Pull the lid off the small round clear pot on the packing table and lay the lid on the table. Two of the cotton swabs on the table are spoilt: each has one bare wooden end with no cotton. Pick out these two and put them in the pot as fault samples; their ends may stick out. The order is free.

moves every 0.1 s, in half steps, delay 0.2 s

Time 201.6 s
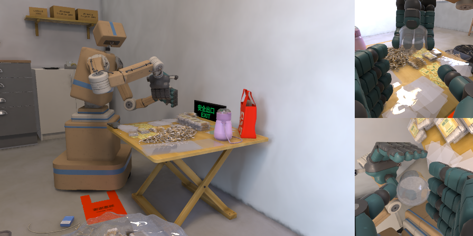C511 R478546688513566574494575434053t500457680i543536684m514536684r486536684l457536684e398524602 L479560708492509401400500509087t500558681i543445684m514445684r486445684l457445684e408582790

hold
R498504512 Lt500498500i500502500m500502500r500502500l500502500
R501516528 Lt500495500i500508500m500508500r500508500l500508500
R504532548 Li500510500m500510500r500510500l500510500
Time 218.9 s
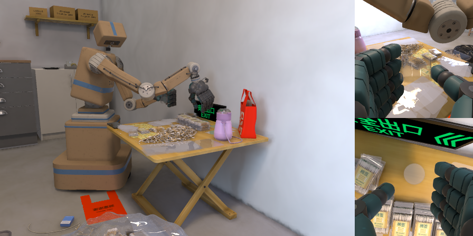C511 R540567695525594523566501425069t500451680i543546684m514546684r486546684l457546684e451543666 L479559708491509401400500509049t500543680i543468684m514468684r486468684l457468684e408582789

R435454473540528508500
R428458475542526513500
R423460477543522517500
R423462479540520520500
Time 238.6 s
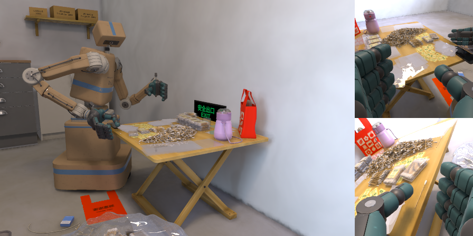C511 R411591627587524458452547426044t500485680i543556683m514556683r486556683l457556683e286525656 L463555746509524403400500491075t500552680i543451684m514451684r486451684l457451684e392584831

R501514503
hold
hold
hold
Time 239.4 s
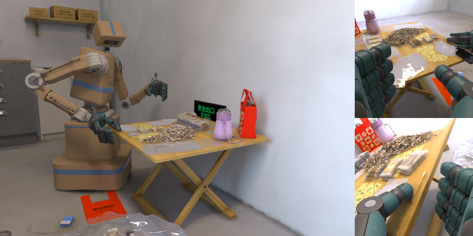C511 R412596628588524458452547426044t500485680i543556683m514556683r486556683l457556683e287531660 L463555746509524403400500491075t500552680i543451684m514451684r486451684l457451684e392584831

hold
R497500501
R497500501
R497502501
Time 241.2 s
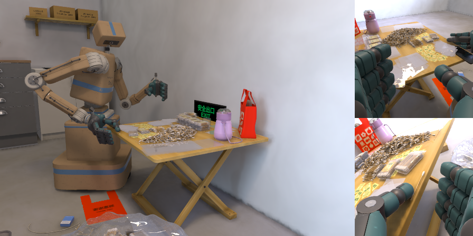C511 R411597626588524458452547426044t500486680i543556683m514556683r486556683l457556683e287530659 L463555746509524403400500491075t500552680i543451684m514451684r486451684l457451684e392584831

Rt500500501
Rt500501501
hold
Rt500502501
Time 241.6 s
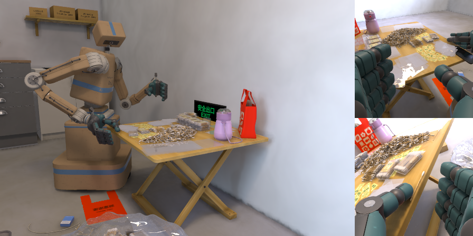C511 R410597626588524458452547426045t500485680i543556683m514556683r486556683l457556683e287530658 L463555746509524403400500491075t500552680i543451684m514451684r486451684l457451684e392584831

Rt500503501
hold
Rt500502499
R498498499500498500500
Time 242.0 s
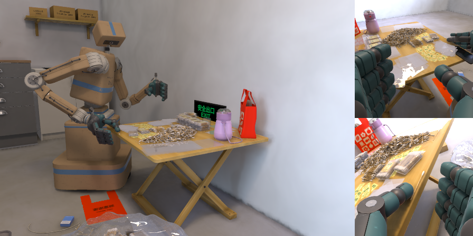C511 R410597626588524458452547426044t500486681i543556683m514556683r486556683l457556683e287530658 L463555746509524403400500491075t500552680i543451684m514451684r486451684l457451684e392584831

R499498497500494500500t500500497
R499498497500490500500
R497498497500486500500t500499496
R497498497500486500500t500499497
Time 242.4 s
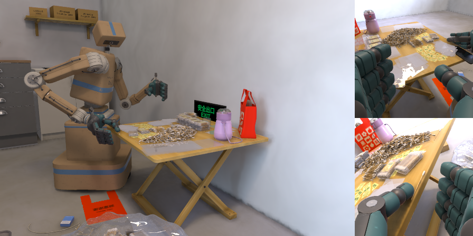C511 R410597626588524460453547425043t500486681i543556683m514556683r486556683l457556683e288528656 L463555746509523403400500491075t500552680i543451684m514451684r486451684l457451684e392584831

R496498499500488500500t500499499
R498498499500492500500t500500502
R497496501500496500500t500503503
R497496501t500507502
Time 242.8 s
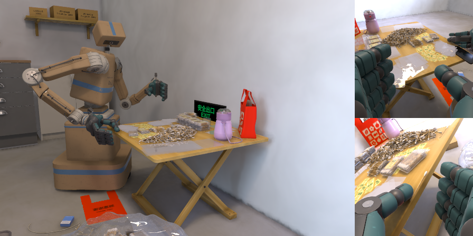C511 R410597625592524470462547420045t500485678i543556683m514556683r486556683l457556683e290522645 L463555746509524403400500491075t500552680i543451684m514451684r486451684l457451684e392584831

Rt500507501
Rt500506501
Rt500503501
Rt500500501
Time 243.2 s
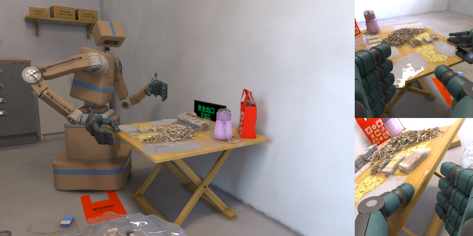C511 R410597625593524471463547420042t500488681i543556683m514556683r486556683l457556683e290522645 L463555746509524403400500491075t500552680i543451684m514451684r486451684l457451684e392584831

Rt500497499
Rt500493498
Rt500493498
Rt500493497
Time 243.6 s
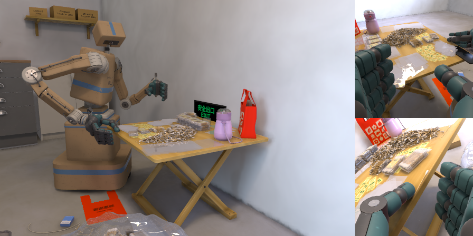C511 R410597625593524471463547420042t500488682i543556683m514556683r486556683l457556683e290522645 L463555746509524403400500491075t500552680i543451684m514451684r486451684l457451684e392584831

hold
R499494502497502501500t500499499
R501492503495504502500t500503501
R501490503493506508500
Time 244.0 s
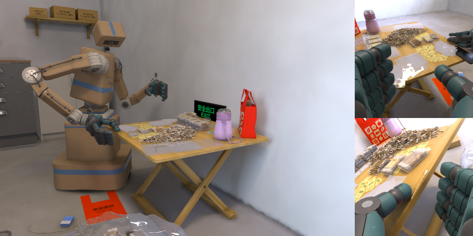C511 R410597625593524471463547420048t500481679i543556683m514556683r486556683l457556683e290522645 L463555746509524403400500491075t500552680i543451684m514451684r486451684l457451684e392584831

R502488505489508513500t500504501
R501488504488512515500t500503501
R499490502486512514500
R499492502486512516500
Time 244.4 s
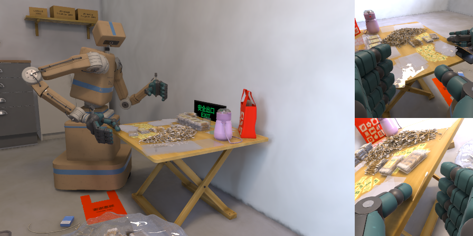C511 R411595625589529464455538420046t500484680i543556683m514556683r486556683l457556683e289523648 L463555746509524403400500491075t500552680i543451684m514451684r486451684l457451684e392584832

R499494502486512516500
R499494502486512516500
R499494502486512516500
R501492503488512515500
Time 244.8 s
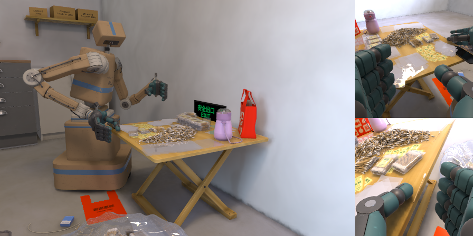C511 R411595626582535454444526421044t500485680i543556683m514556683r486556683l457556683e287526655 L463555746509524403400500491075t500552680i543451684m514451684r486451684l457451684e392584831

R499494502488512515500
R497496501489510513500
R499496502492506510500
hold
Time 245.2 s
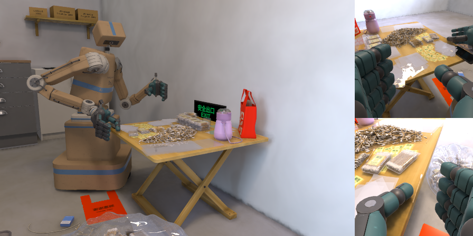C511 R411594626572539443435511425044t500485680i543556683m514556683r486556683l457556683e287535667 L463555746509524403400500491075t500552680i543451684m514451684r486451684l457451684e392584831

R500496500
hold
hold
hold
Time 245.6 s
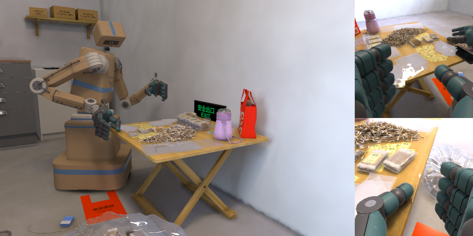C511 R411594626569541440432506427044t500485680i543556683m514556683r486556683l457556683e288538671 L463555746509524403400500491075t500552680i543451684m514451684r486451684l457451684e392584831

R498498499
R496498499
R496498499
R496500499
hold
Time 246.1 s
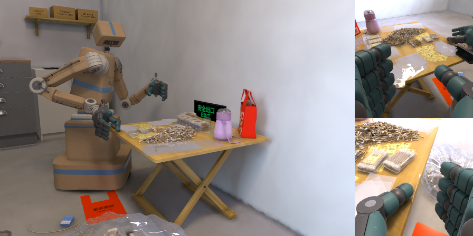C511 R411594626569541440432506427044t500485680i543556683m514556683r486556683l457556683e288538671 L463555746509524403400500491075t500552680i543451684m514451684r486451684l457451684e392584831

R499500502
R499500502
R498500499
R498500499
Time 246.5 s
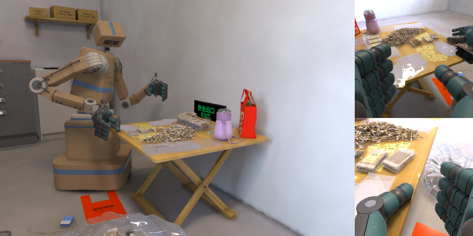C511 R410594626569540440432506427044t500485680i543556683m514556683r486556683l457556683e288538671 L463555746509524403400500491075t500552680i543451684m514451684r486451684l457451684e392584831

hold
R498498499
hold
hold
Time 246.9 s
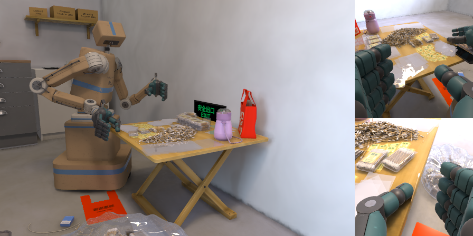C511 R411595626569540440432506427044t500485680i543556683m514556683r486556683l457556683e288538671 L463555746509524403400500491075t500552680i543451684m514451684r486451684l457451684e392584831

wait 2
Rt500501500
Ri500489500m500489500r500489500l500489500
Ri500494502m500494502r500494502l500494502
Ri500494502m500494502r500494502l500494502
Ri500494502m500494502r500494502l500494502
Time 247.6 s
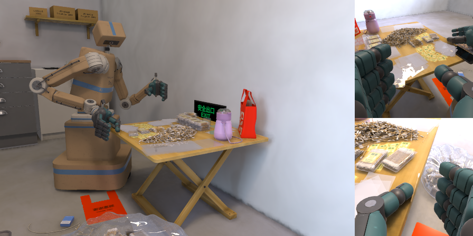C511 R410595626569540440432506427039t500485680i543551683m514551683r486551683l457551683e288538671 L463555746509523403400500491075t500552680i543451684m514451684r486451684l457451684e392584831

Ri500492501m500492501r500492501l500492501
Ri500492500m500492500r500492500l500492500
Ri500491500m500491500r500491500l500491500
Ri500491500m500491500r500491500l500491500
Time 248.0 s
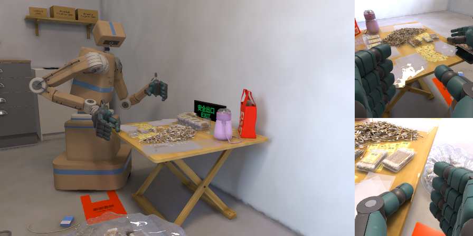C511 R410595626569540440432506427032t500485680i543543686m514543686r486543686l457543686e288538671 L463555746509523403400500491075t500552680i543451684m514451684r486451684l457451684e392584831

Ri500492500m500492500r500492500l500492500
Rt500502500i500492500m500492500r500492500l500492500
Ri500492500m500492500r500492500l500492500
Ri500491499m500491499r500491499l500491499
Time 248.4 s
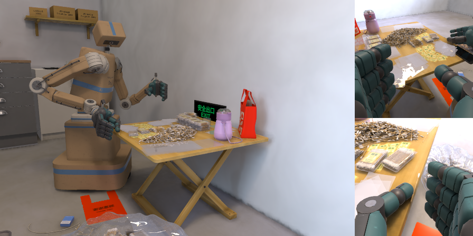C511 R410595626569540440432506427021t500486680i543533685m514533685r486533685l457533685e288538671 L463555746509523403400500491075t500552680i543451684m514451684r486451684l457451684e392584831

Rt500501499i500491499m500491499r500491499l500491499
Rt500500499i500491499m500491499r500491499l500491499
Ri500488496m500488496r500488496l500488496
Rt500499499i500488496m500488496r500488496l500488496
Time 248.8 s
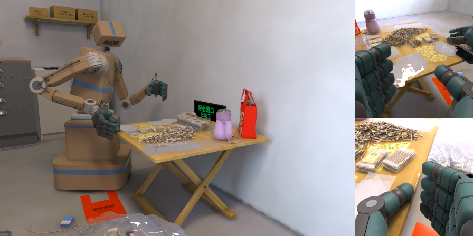C511 R410595626569540440432506427009t500486680i543521685m514521685r486521685l457521685e288538671 L463555746509523403400500491075t500552680i543451684m514451684r486451684l457451684e392584831

Rt500498499i500489496m500489496r500489496l500489496
R499496502t500498500i500491497m500491497r500491497l500491497
Rt500498501i500494498m500494498r500494498l500494498
Rt500499502i500495498m500495498r500495498l500495498
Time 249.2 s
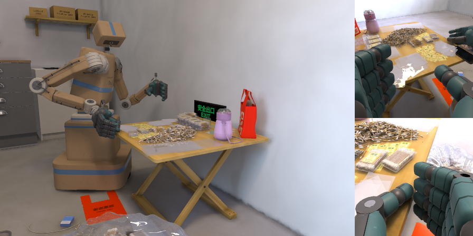C511 R410595625569540440432506427000t500485679i543509680m514509680r486509680l457509680e288538671 L463555746509524403400500491075t500552680i543451684m514451684r486451684l457451684e392584831

Rt500500502i500493498m500493498r500493498l500493498
Rt500501502i500492497m500492497r500492497l500492497
Rt500502502i500491497m500491497r500491497l500491497
R501498503t500503500r500492496
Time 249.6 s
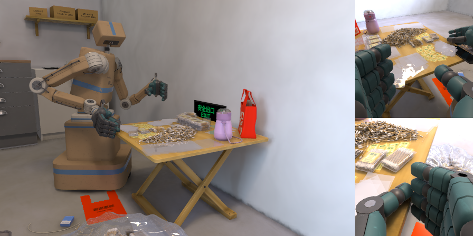C511 R410595625569540439432506427000t500484681i543505680m514505680r486505680l457505680e288538671 L463555746509524403400500491075t500552680i543451684m514451684r486451684l457451684e392584831

R503498503500500500500t500505499i500493496m500493496l500493496
Rt500506496i500495496m500495496r500495496l500495496
R502498505
hold
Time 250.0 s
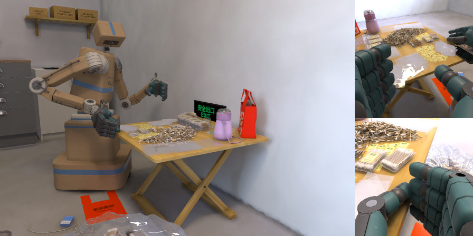C511 R410595625568540439432505427000t500484682i543503679m514503679r486503679l457503679e288538671 L463555746509524403400500491075t500552680i543451684m514451684r486451684l457451684e392584831

hold
hold
hold
hold
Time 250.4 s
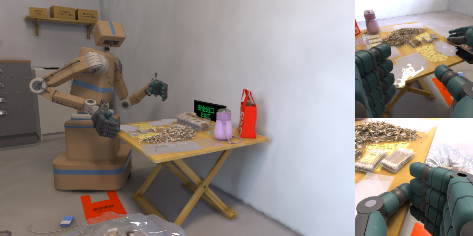C511 R410595625568540439432505427000t500486680i543503678m514503678r486503678l457503678e288538671 L463555746509524403400500491075t500552680i543451684m514451684r486451684l457451684e392584831

R501494504
R501492503
R504490501t500499500i500501501m500501501r500501501l500501501
R504486501i500503502m500503502r500502502l500503502
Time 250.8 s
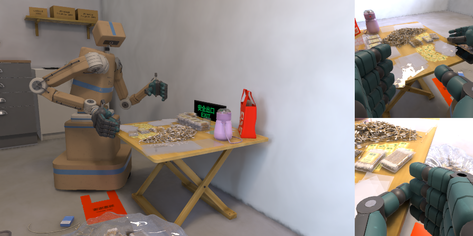C511 R410595625568540439432505427000t500486680i543503678m514503678r486503678l457503678e288538671 L463555746509524403400500491075t500552680i543451684m514451684r486451684l457451684e392584831

R506482502i500504503m500504503r500503503l500504503
Rr500503502
Ri500501501m500501501r500501501l500501501
Ri500499499m500499499r500499499l500499499
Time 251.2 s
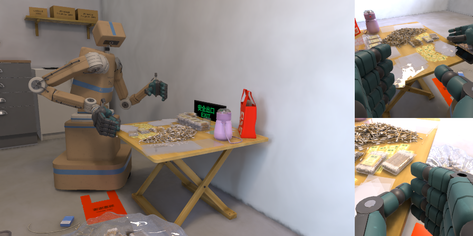C511 R411593625568541439432505427000t500485680i543506681m514506681r486506681l457506681e288537668 L463555746509524403400500491075t500552680i543451684m514451684r486451684l457451684e392584831

Rt500501500i500497497m500497497r500497497l500497497
Rt500504499i500497497m500497497r500497497l500497497
Ri500496497m500496497r500496497l500496497
R497496501i500495497m500495497r500495497l500495497
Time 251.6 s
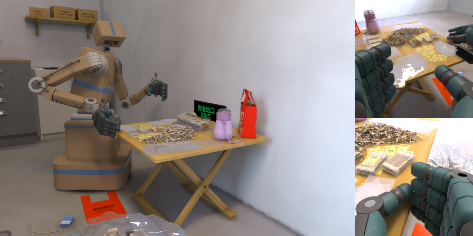C511 R411593625568541439432505427000t500485680i543505679m514505679r486505679l457505679e288537668 L463555746509524403400500491075t500552680i543451684m514451684r486451684l457451684e392584831

Rt500503499
Ri500495499m500495499r500495499l500495499
hold
Ri500496500m500496500r500496500l500496500
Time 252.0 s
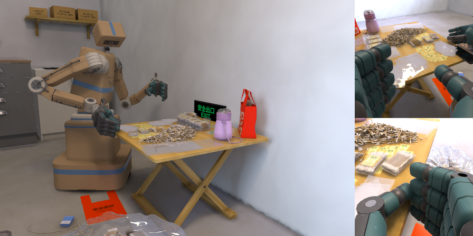C511 R411593625568540439432505427000t500486680i543504678m514504678r486504678l457504678e288537668 L463555746509524403400500491075t500552680i543451684m514451684r486451684l457451684e392584831

Ri500497500m500497500r500497500l500497500
Ri500498500m500498500r500498500l500498500
Ri500499499m500499499r500499499l500499499
Ri500500498m500500498r500500498l500500498
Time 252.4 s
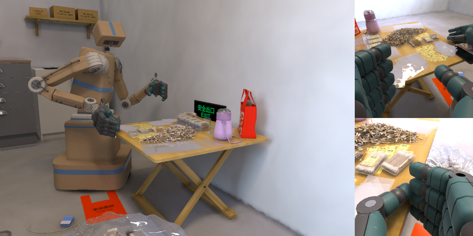C511 R410593625568541439432505427000t500486680i543503680m514503680r486503680l457503680e288536668 L463555746509524403400500491075t500552680i543451684m514451684r486451684l457451684e392584831

Ri500502499m500502499r500502499l500502499
Ri500503499m500503499r500503499l500503499
hold
Ri500500499m500500499r500500499l500500499
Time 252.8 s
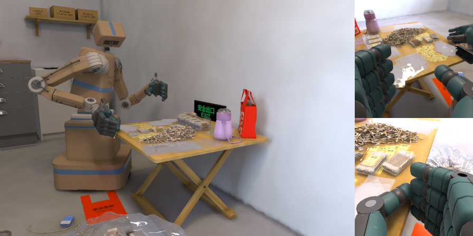C511 R411593625568541439432505427000t500486680i543505679m514505679r486505679l457505679e288537668 L463555746509524403400500491075t500552680i543451684m514451684r486451684l457451684e392584831

Ri500498500m500498500r500498500l500498500
hold
hold
Ri500497500m500497500r500497500l500497500
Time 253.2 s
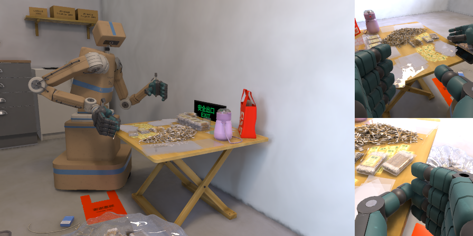C511 R411593625568540439432506427000t500487680i543506679m514506679r486506679l457506679e288537668 L463555746509524403400500491075t500552680i543451684m514451684r486451684l457451684e392584831

Ri500496500m500496500r500496500l500496500
Ri500495500m500495500r500495500l500495500
Ri500495500m500495500r500495500l500495500
Ri500496499m500496499r500496499l500496499
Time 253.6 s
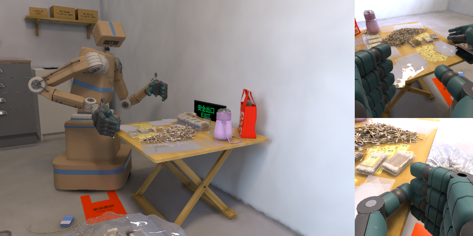C511 R411593625568541439432505427000t500486680i543504680m514504680r486504680l457504680e288537668 L463555746509524403400500491075t500552680i543451684m514451684r486451684l457451684e392584831

Ri500497498m500497498r500497498l500497498
Ri500501498m500501498r500501498l500501498
Ri500504499m500504499r500504499l500504499
Ri500505499m500505499r500505499l500505499
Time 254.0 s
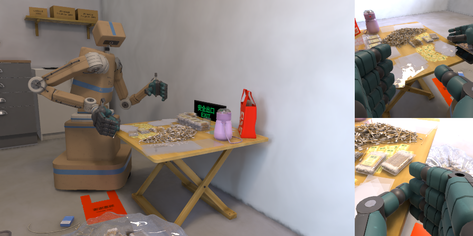C511 R410593625568541439432505427000t500485680i543503680m514503680r486503680l457503680e288536667 L463555746509524403400500491075t500552680i543451684m514451684r486451684l457451684e392584831

hold
Ri500500499m500500499r500500499l500500499
Ri500497500m500497500r500497500l500497500
hold
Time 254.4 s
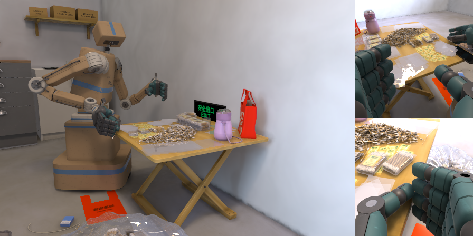C511 R411593625568541439432505427000t500488679i543508679m514508679r486508679l457508679e288537668 L463555746509524403400500491075t500552680i543451684m514451684r486451684l457451684e392584831

hold
Ri500498500m500498500r500498500l500498500
Ri500497500m500497500r500497500l500497500
Ri500496500m500496500r500496500l500496500
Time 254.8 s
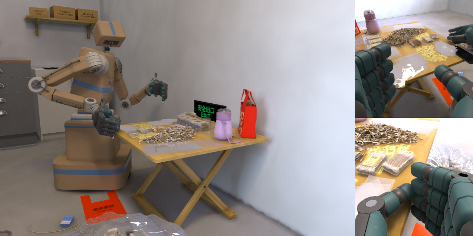C511 R411593625568541439432506427000t500487680i543505679m514505679r486505679l457505679e288537668 L463555746509524403400500491075t500552680i543451684m514451684r486451684l457451684e392584831

Ri500495499m500495499r500495499l500495499
Ri500495499m500495499r500495499l500495499
Ri500496498m500496498r500496498l500496498
hold
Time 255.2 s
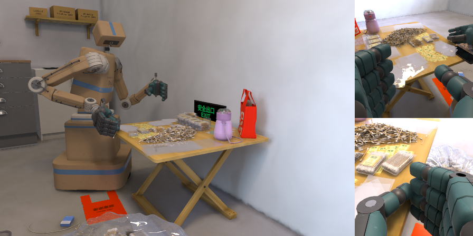C511 R411593625568541439432505427000t500486680i543503680m514503680r486503680l457503680e288537668 L463555746509524403400500491075t500552680i543451684m514451684r486451684l457451684e392584831

Ri500499498m500499498r500499498l500499498
Ri500502499m500502499r500502499l500502499
Ri500503499m500503499r500503499l500503499
hold
